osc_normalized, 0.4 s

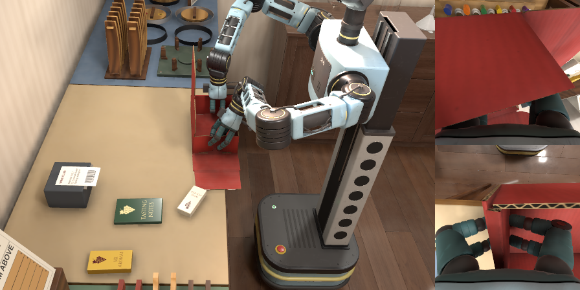R 446 -86 833, 0 -1 -100, -5 100 -1, 8, tips 19 -16 107, 19 8 106, -19 8 105, -19 -16 106. L 455 123 853, 48 27 -83, -8 96 27, 0, tips 18 9 129, 19 -4 126, -19 -2 125, -19 12 130. Base. Camera 518 1216 1803, -5 -75 -66, -100 2 5

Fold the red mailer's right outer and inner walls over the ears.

[0.001, 0.000, -0.002, 0.006, -0.004, 0.000, 1.00, 0.000, 0.030, -0.016, 0.000, -0.031, -0.015, 0.000, -0.035, -0.015, 0.000, 0.035, -0.018, 0.000, -0.002, 0.000, 0.000, 0.000, 0.000, 1.00, 0.000, 0.000, 0.000, 0.000, 0.000, 0.000, 0.000, 0.000, 0.000, 0.000, 0.000, 0.000, 0.000, 0.000, 0.000]
